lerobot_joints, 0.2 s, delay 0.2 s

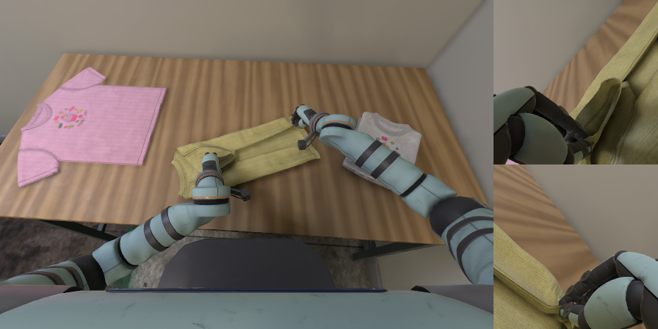R joints 30 37 -41 90 26 -43 50, 558 -163 28, 29 12 -95, 91 29 31, 0, tips 14 39 102, 18 45 105, 3 43 104. L joints 13 20 -53 116 -1 -105 100, 388 96 34, 29 11 -95, -93 -19 -30, 0, tips 14 -38 102, 16 -48 105, 3 -45 104. Torso joints 299. Base. Head 0 58. Camera 96 -1 609, 47 0 -88, 0 -100 0
{"right_j1.pos": 30.4, "right_j2.pos": 37.2, "right_j3.pos": -41.5, "right_j4.pos": 89.9, "right_j5.pos": 26.3, "right_j6.pos": -43.1, "right_j7.pos": 50.1, "right_grip.pos": 0, "right_thumb_x.pos": 14.4, "right_thumb_y.pos": 39.2, "right_thumb_z.pos": 102.4, "right_index_x.pos": 18.3, "right_index_y.pos": 45.4, "right_index_z.pos": 105.2, "right_middle_x.pos": 3.1, "right_middle_y.pos": 43.1, "right_middle_z.pos": 103.9, "left_j1.pos": 12.6, "left_j2.pos": 19.6, "left_j3.pos": -52.5, "left_j4.pos": 115.9, "left_j5.pos": -0.5, "left_j6.pos": -105.0, "left_j7.pos": 100.0, "left_grip.pos": 0, "left_thumb_x.pos": 13.7, "left_thumb_y.pos": -37.9, "left_thumb_z.pos": 101.7, "left_index_x.pos": 15.9, "left_index_y.pos": -48.0, "left_index_z.pos": 104.8, "left_middle_x.pos": 3.3, "left_middle_y.pos": -44.8, "left_middle_z.pos": 103.5, "t1.pos": 299.0, "forward.pos": 0.0, "left.pos": 0.0, "turn_left.pos": 0.0, "pan.pos": 0.0, "tilt.pos": 57.9}

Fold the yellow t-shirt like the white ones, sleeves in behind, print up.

{"right_j1.pos": 31.1, "right_j2.pos": 38.3, "right_j3.pos": -42.0, "right_j4.pos": 91.3, "right_j5.pos": 29.5, "right_j6.pos": -46.5, "right_j7.pos": 50.4, "right_grip.pos": 18, "right_thumb_x.pos": 12.9, "right_thumb_y.pos": 23.4, "right_thumb_z.pos": 104.3, "right_index_x.pos": 17.5, "right_index_y.pos": 54.0, "right_index_z.pos": 105.3, "right_middle_x.pos": 4.0, "right_middle_y.pos": 54.9, "right_middle_z.pos": 105.1, "left_j1.pos": 12.1, "left_j2.pos": 19.3, "left_j3.pos": -51.4, "left_j4.pos": 117.5, "left_j5.pos": 2.3, "left_j6.pos": -105.7, "left_j7.pos": 98.1, "left_grip.pos": 20, "left_thumb_x.pos": 12.4, "left_thumb_y.pos": -23.1, "left_thumb_z.pos": 104.5, "left_index_x.pos": 17.6, "left_index_y.pos": -54.3, "left_index_z.pos": 105.3, "left_middle_x.pos": 3.8, "left_middle_y.pos": -54.8, "left_middle_z.pos": 105.2, "t1.pos": 299.0, "forward.pos": 0.0, "left.pos": 0.0, "turn_left.pos": 0.0, "pan.pos": 0.0, "tilt.pos": 57.9}
